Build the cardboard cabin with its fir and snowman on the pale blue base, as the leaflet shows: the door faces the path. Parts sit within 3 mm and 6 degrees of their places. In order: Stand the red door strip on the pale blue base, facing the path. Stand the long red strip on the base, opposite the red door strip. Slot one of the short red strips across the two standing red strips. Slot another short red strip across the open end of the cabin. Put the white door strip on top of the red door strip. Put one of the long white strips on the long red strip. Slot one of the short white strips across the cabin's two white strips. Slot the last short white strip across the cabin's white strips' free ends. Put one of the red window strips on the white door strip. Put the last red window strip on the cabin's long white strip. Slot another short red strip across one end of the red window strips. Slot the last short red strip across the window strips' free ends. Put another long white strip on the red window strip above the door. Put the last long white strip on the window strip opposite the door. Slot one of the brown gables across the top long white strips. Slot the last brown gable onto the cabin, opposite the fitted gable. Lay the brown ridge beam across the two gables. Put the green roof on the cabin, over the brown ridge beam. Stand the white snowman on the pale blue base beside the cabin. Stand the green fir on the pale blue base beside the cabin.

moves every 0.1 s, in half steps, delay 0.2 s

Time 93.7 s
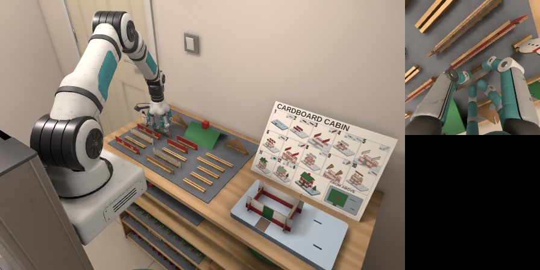C536 R447683517500600500560500580019t500484647i541487647m511515647r489515646l459487647e437550443

hold
hold
Rt500511498m496493498r504495499
hold
Rt500510498m495493498r504494499
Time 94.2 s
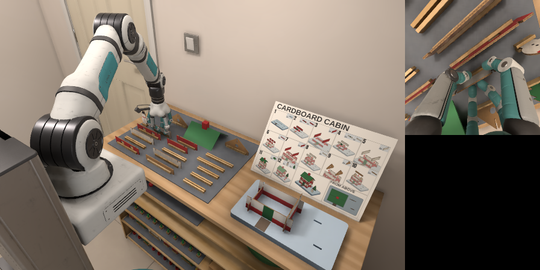C536 R447684517500600500560500580019t500484647i541487647m510515647r489515646l459487647e437551444

Rm495493497r504493498
Rt500504498m494492496r505493497
Rt500506496r506492496
Rt500507495r506493495
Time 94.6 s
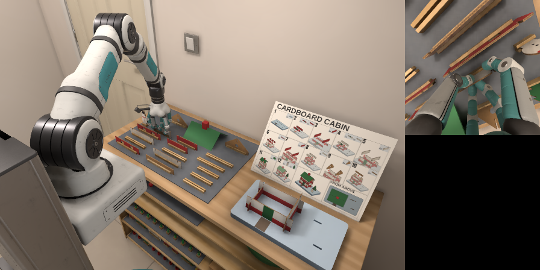C536 R447684517500600500560500580004t500493646i541487647m507509646r493509646l459487647e437551444

Rt500508494m495494495
Rt500509493
Rt500510493
hold
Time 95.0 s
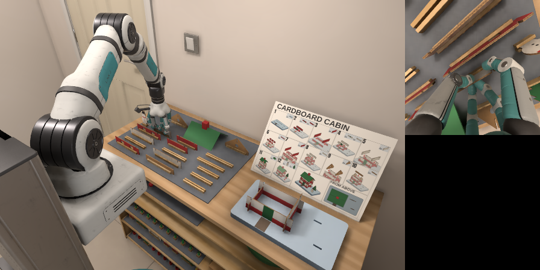C536 R447684517500600500560500580002t500493645i541487647m507508645r494508645l459487647e437551444

hold
R500486496
R500474496
R500462496
